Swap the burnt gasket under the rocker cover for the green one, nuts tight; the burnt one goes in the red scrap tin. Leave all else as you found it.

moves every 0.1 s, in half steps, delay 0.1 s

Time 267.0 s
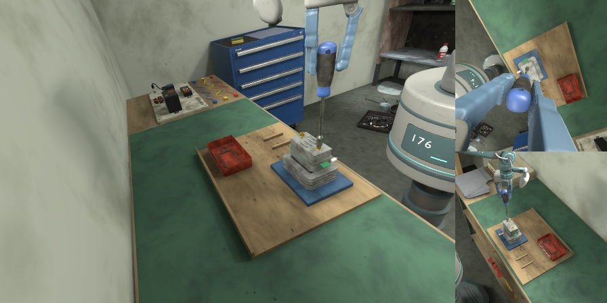C535 R539539363500600500404500527032e624442389

R499474511498426501500
R500482513500408500500
R500490515500400500500
R500494515500400500500
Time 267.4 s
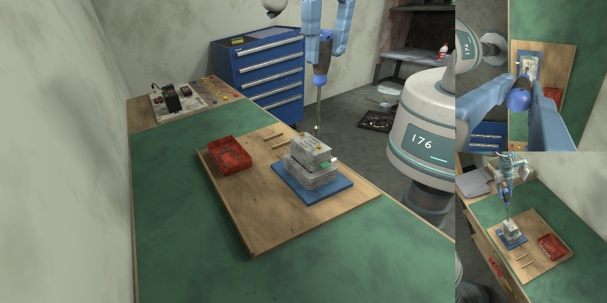C535 R538536366500600500407500464032e625442390

R500498515500400500500
R500498513500398500500
R500500513499398498500
R500498513499398498500
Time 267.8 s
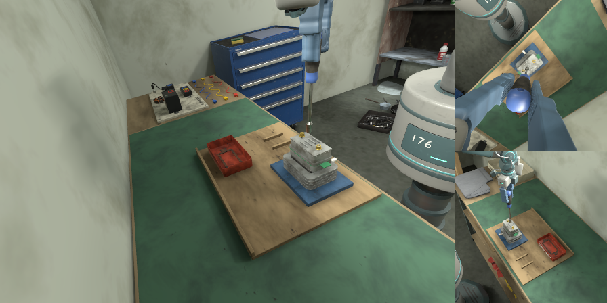C535 R538536369500600500457500410032e625442391

R500498513500398500500
R500498515500398500500
R500500515500398500500
R500500513500398500500
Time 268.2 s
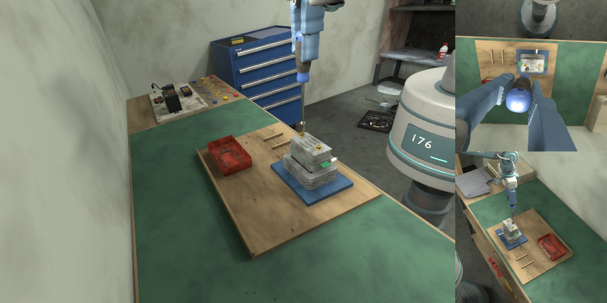C535 R537536372500600500531500405032e624442392

R500500513500398500500
R500498513500400500500
R500498515500400500500
R500498515500398500500
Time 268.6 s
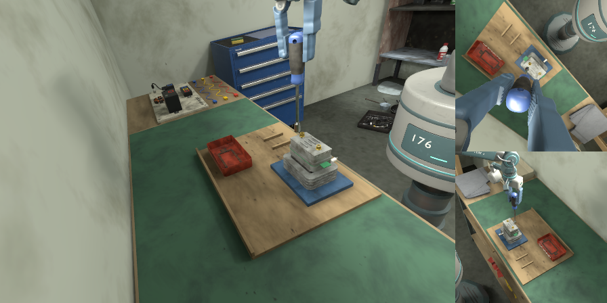C535 R536537375500600500588500452032e624442393

R500498513500398500500
R500498513501402502500
R501498510501414502500
R502498508500432500500
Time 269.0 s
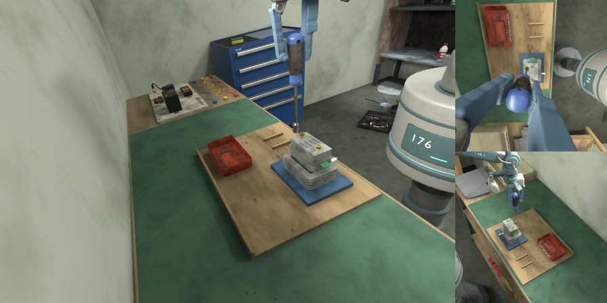C535 R535537377500600500598500522032e624442393

R501498504502462499500
hold
R504498499501498502500
R504496501
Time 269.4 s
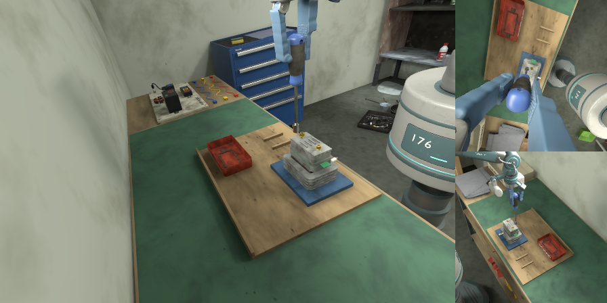C535 R535537378500600501592500538032e624442393

hold
hold
hold
R499502504498502492500
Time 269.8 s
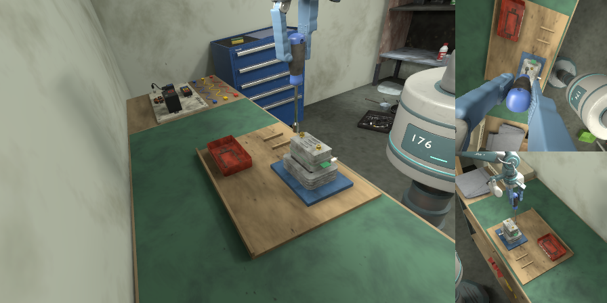C535 R535537378499600501592500538032e624442394

R495504510497504484500
R489506512499506482500
R491506511499506484500
R500506506499504490500
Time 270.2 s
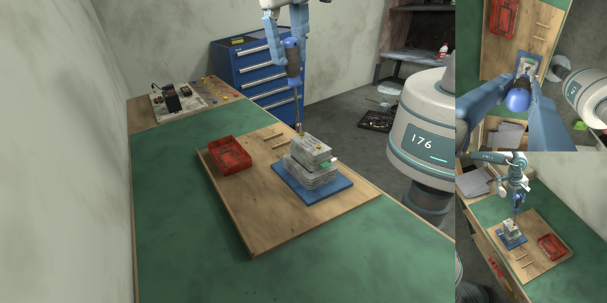C535 R533539380512599499593489535032e615445393

R505506503
R508504500
R506502498
R506500498
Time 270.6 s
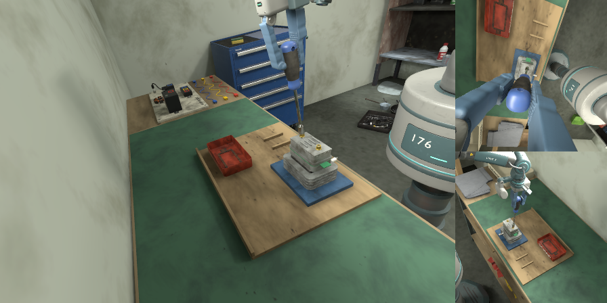C535 R534540381514599499593488534032e614446394

R510500497
R514500498
R516500497500500500500
R522500498500500506500
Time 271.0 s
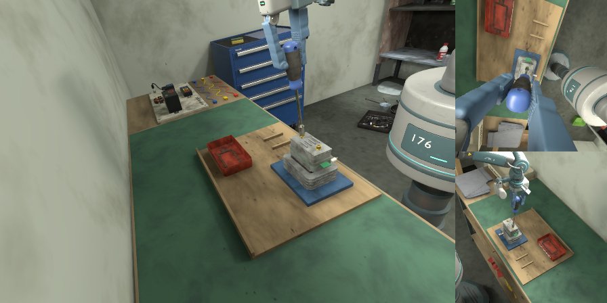C535 R535540380512599499593489534032e615445394

R529500498501500510500
R530500497500502515500
R526502496502508512500
R515500495502520506500
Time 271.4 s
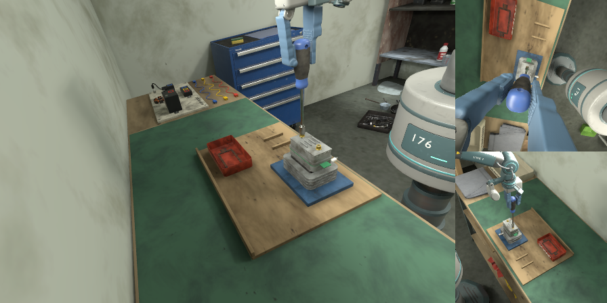C535 R540541380500600499595500531032e627441395

R507498496500534500500
R502496493499548498500
R504498493500556500500
R507500494500540500500
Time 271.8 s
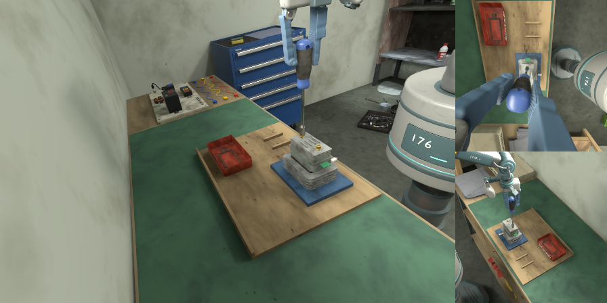C535 R540541379500600500600500504032e627440394

R505500496500520500500
hold
hold
hold
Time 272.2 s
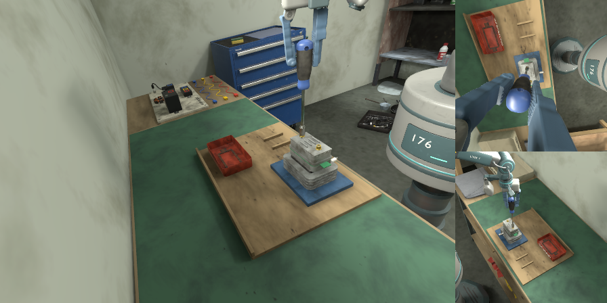C535 R541541378499600500599501490032e627440394

R502500493500546500500
R502500487500594500500
R499500484500612500500
R495500485500612500500
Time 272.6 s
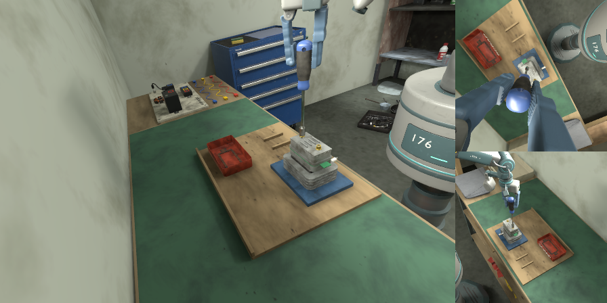C535 R540541376499600501580501439032e627441393

R494500487500612500500
R490500488500614500500
R489500493500614500500
R488500495500612500500
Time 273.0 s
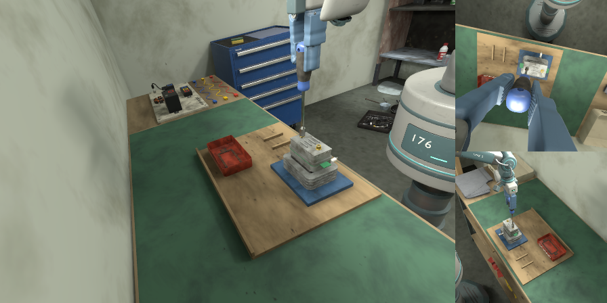C535 R538542374500600501518501402032e625442392

R487498500501612502500
R486498502501614502500
R487498506501614502500
R488498510500612500500
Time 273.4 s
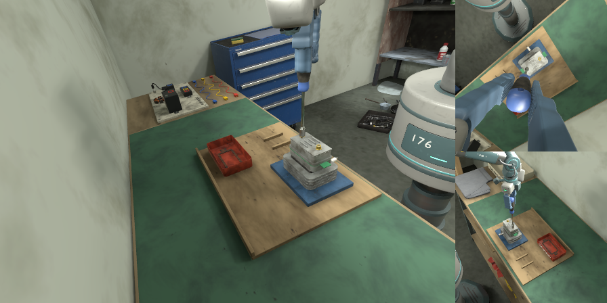C535 R534542374501600501430501428032e620443392

R493498511500612500500
R495498512502612499500
R498498513502612499500
R501498516502614499500
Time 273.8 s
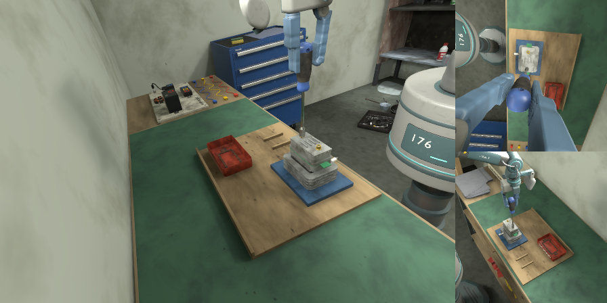C535 R532542377501600500400501504032e619444393

R505498515502614499500
R508498514502612499500
R512498513501612498500
R514498512499606498500
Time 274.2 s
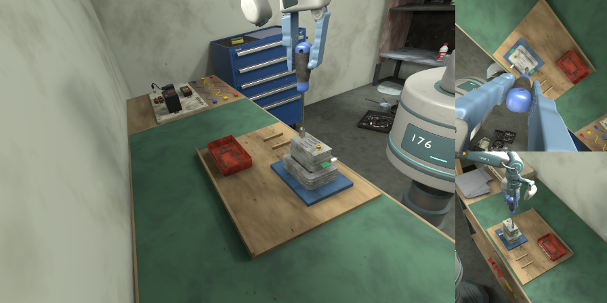C535 R533542380500600500436501577032e620443394

R510498505499566498500
R506498500499524498500
hold
hold
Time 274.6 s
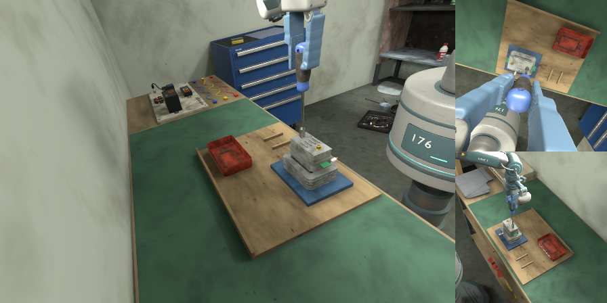C535 R534542381501600500462501593032e621443394

R504498499500500500511
hold
R502498499
hold
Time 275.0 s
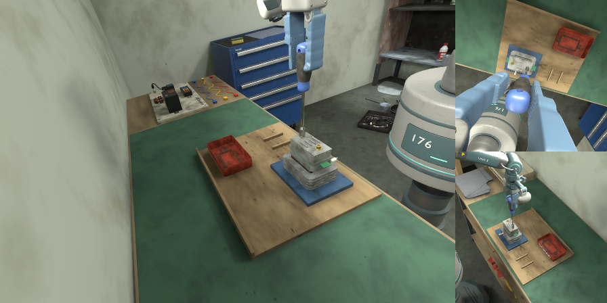C535 R534542381501600500462501593043e621443394

R502498499498490501500
R497498497499450502500
R489496493501406502500
R490496486500384500500
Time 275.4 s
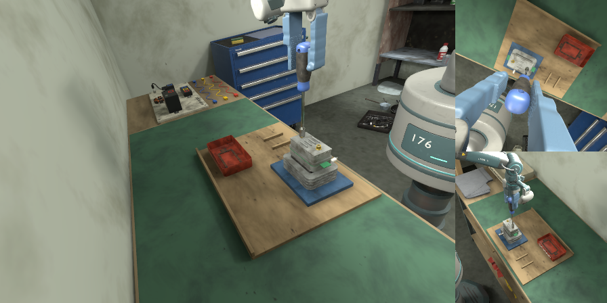C535 R533542380500600500432501573043e620443394

R494498481500380500500
R500498479500380500500
R504498480500380500500
R509498481498380501500
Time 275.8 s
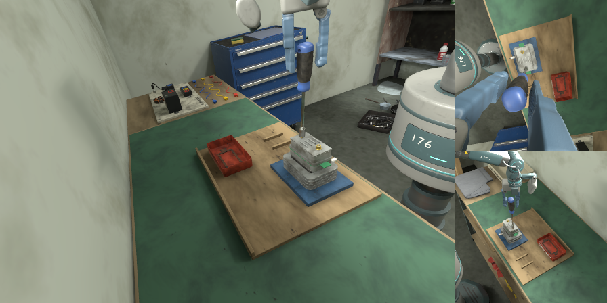C535 R532542376501600501400501492043e618444392

R513498481498382501500
R518496484500382500500
R519496488500380500500
R522498491498380501500
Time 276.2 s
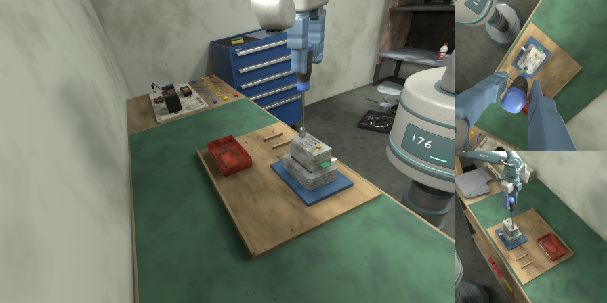C535 R534542373500600501443501418043e621443391

R524498497498380499500
R523496501499380498500
R523498506500380500500
R520498511500382500500
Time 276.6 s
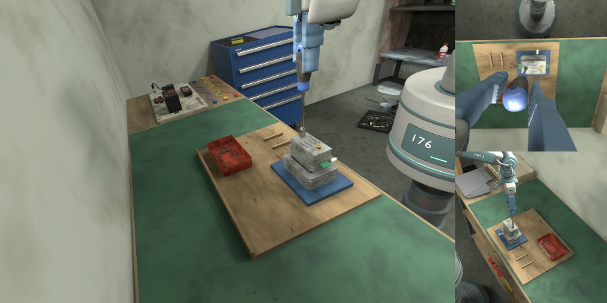C535 R539542373499600500529500404043e625441392

R519498513499382498500
R513496517499380498500
R510496520500380500500
R508498521500380500500
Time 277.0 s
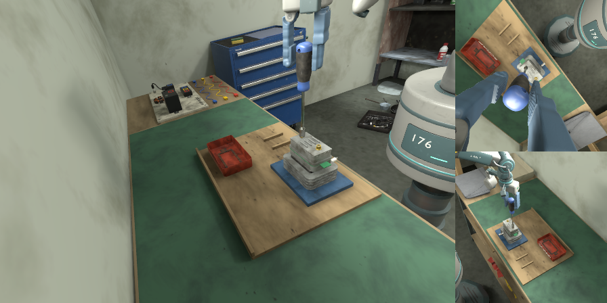C535 R541542377500600500593500462043e627441394

R504498520500380500500
R496498520500380500500
R493498519500380500500
R490498516502380499500
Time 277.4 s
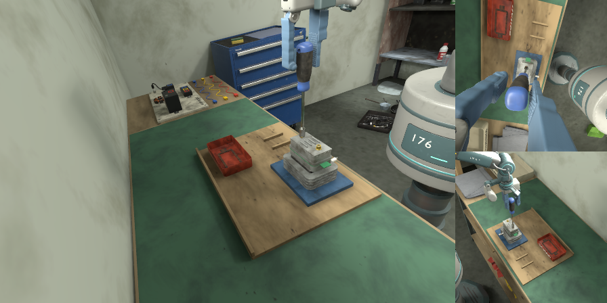C535 R541542381500600499587500549043e627441395

R487498512500380500500
R482498503500380500500
R482498497500390500500
R490498495500430500500
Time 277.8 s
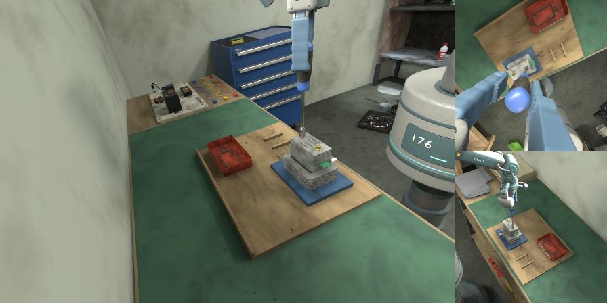C535 R537542382501600500519500598043e623442395

R499496496501474502500
R504496499
hold
hold
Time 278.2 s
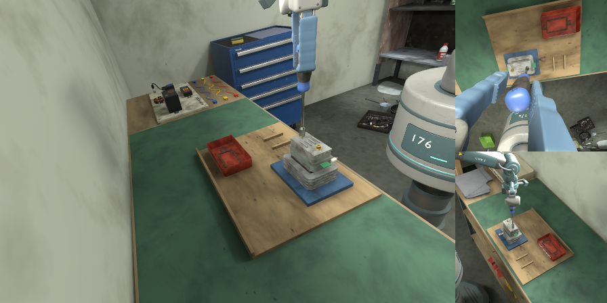C535 R536542381500600500507500600043e623442394

R502498499500500500474
hold
hold
hold
R506498498500520500500
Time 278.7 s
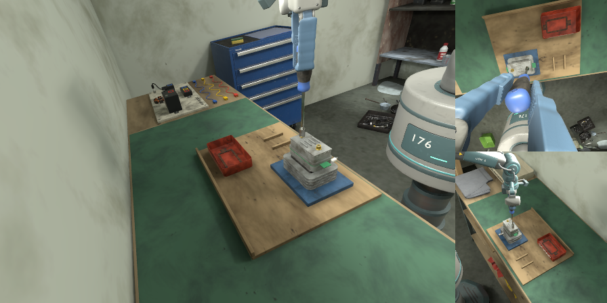C535 R536542381500600500507500600032e623442394

R512498498500566500500
R516498497500602500500
R517498493500616500500
R516498491500620500500
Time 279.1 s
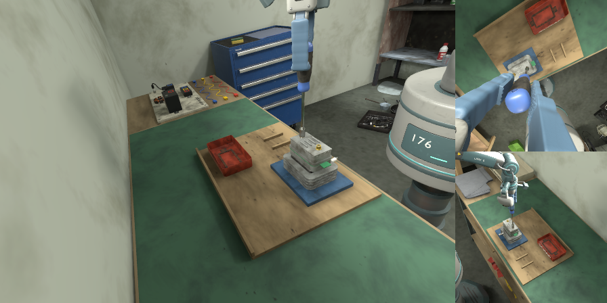C535 R538542381500600500548500588032e624441394

R513498488500620500500
R511498486500620500500
R508498485498620501500
R506498484498620501500
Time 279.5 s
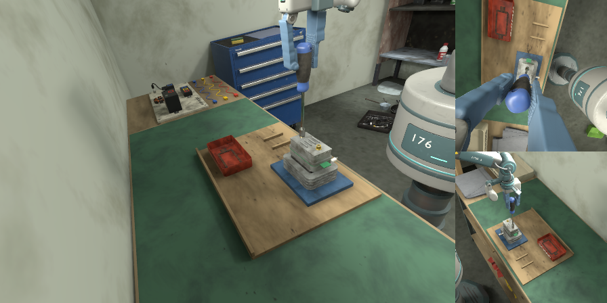C535 R540542379500600501600500506032e626441394

R501498483498620501500
R497498484498620501500
R494496487498620501500
R490496488498618501500
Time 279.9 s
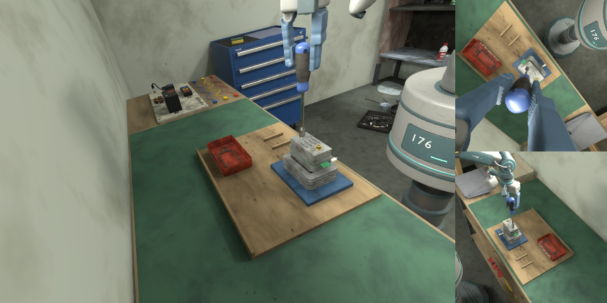C535 R540542375500600501567500426032e625441393

R489498491499618502500
R489498493501620502500
R487498498499620502500
R486498502499620502500
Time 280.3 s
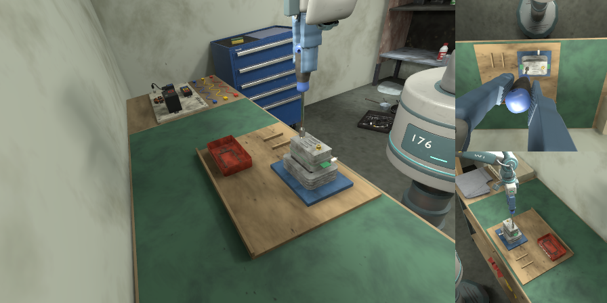C535 R537542374500600501496501400032e623442392

R487498506499620502500
R490498507501620502500
R493498511501620502500
R495498512501620502500
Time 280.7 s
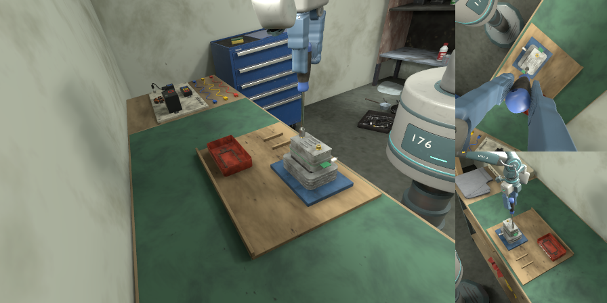C535 R534542375501600500413501450032e620443392

R498496515501620502500
R500498515502618501500
R505498515502618499500
R508496514502620499500
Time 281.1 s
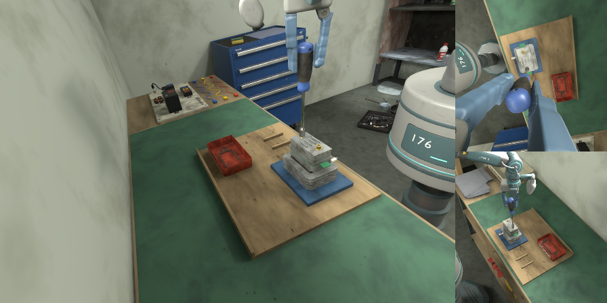C535 R533542378500600500407500536032e620443393

R512496513502620499500
R513496509502602499500
R509496503500556500500
hold
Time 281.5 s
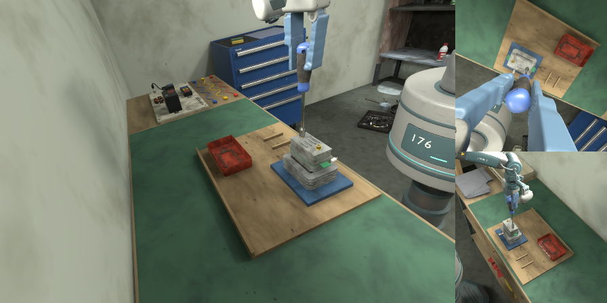C535 R534543381500600500460500592032e622442394

hold
R502498499
hold
R504498499500500500511
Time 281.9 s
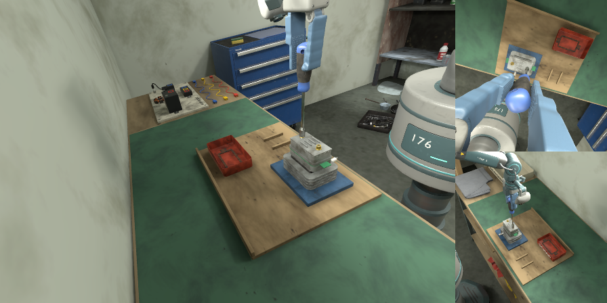C535 R534542381500600500462500592032e621443394

hold
hold
hold
R500496500500482500500
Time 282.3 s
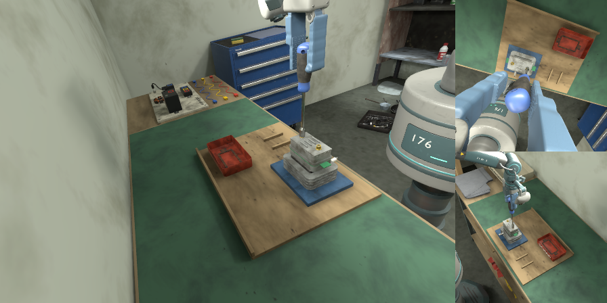C535 R534543381500600500462500592043e621443394

R491496498500436500500
R486498496500398500500
R488498487500382500500
R496498480500380500500
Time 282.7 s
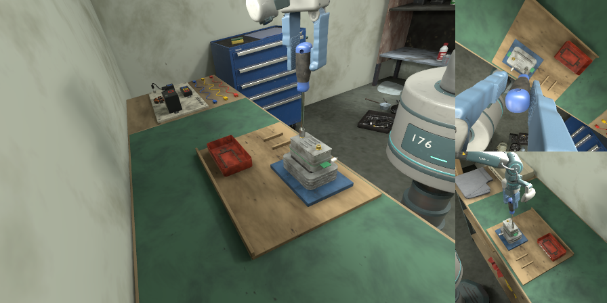C535 R532543380500600500420500560043e619444393

R502496479500380500500
R506498479500380500500
R509498481500380500500
R513498481499380498500
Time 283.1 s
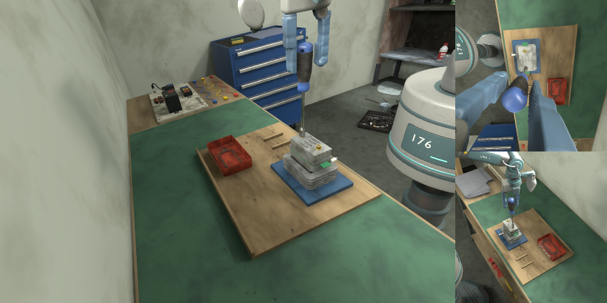C535 R532543375500600501403500475043e619444392

R518496484498380499500
R521496487498380501500
R523496493498380501500
R524498497500382500500
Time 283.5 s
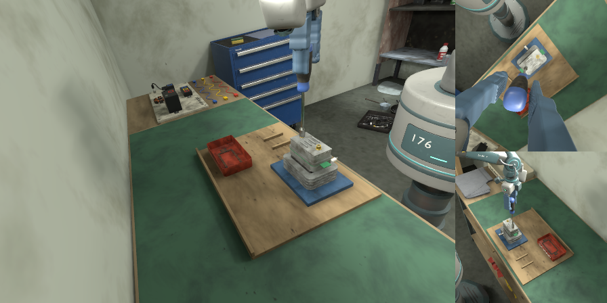C535 R535542373500600500459500409043e622442392

R521498502500382500500
R521498506499380498500
R520498513499380498500
R519498515500380500500
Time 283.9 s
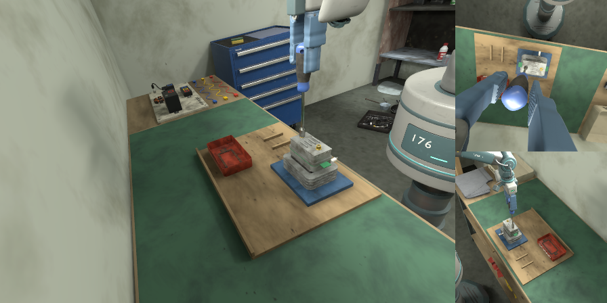C535 R540542373500600500546500411043e626441393

R514496519500380500500
R510496520500380500500
R506498519500380500500
R502498520500382500500
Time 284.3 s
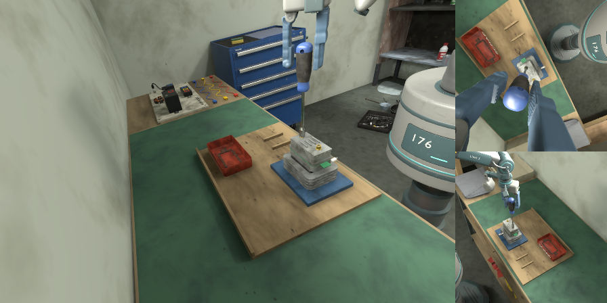C535 R542542377500600499595500469043e627440394

R496498520502382499500
R491498517502380499500
R488498514500380500500
R486498510500380500500
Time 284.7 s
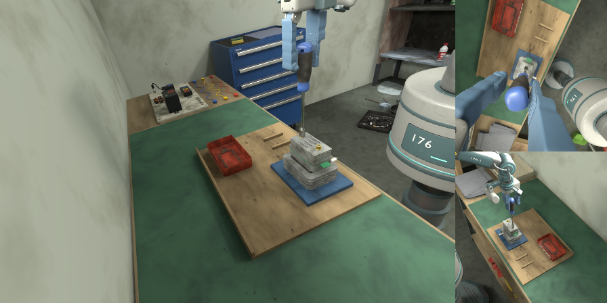C535 R540542381500600500577500564043e626441395

R484498501500380500500
R484498494500398500500
R493498496500444500500
hold
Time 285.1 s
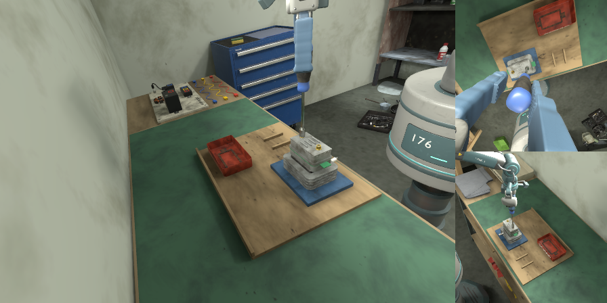C535 R536543381501600500510500600043e622442394

hold
hold
R502498499501500502474
hold
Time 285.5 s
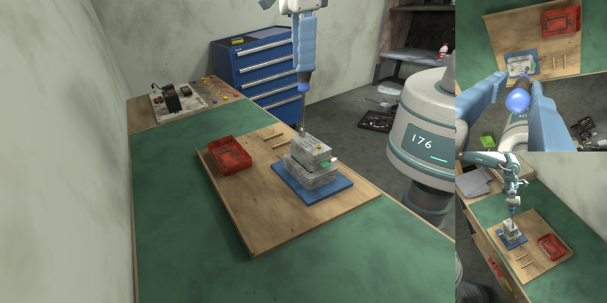C535 R536542382501600500508500600043e623442394

hold
hold
hold
R506496498500532500500
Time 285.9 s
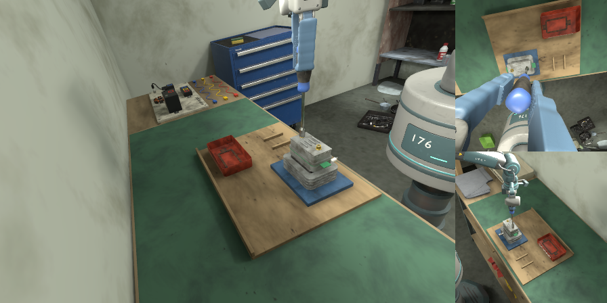C535 R536543382500600500507500600032e623442394

R513496496500580500500
R517496495500610500500
R519496492500618500500
R516496489498620501500
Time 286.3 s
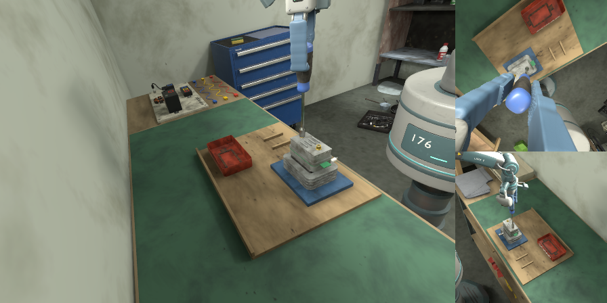C535 R538543381500600501563499578032e625441394

R513496488498620501500
R510496484498620501500
R506496484498620501500
R503496482498620501500
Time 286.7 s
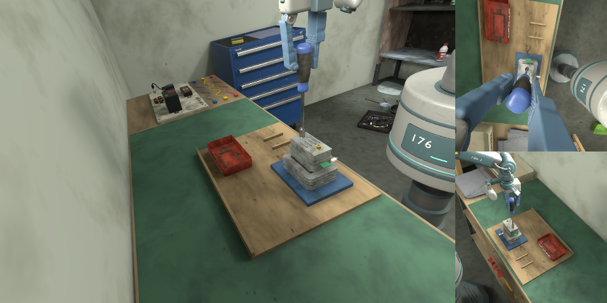C535 R540543379500600501599500511032e626441394

R499496484499620502500
R497496484499620502500
R494496487499618502500
R491498490499618502500
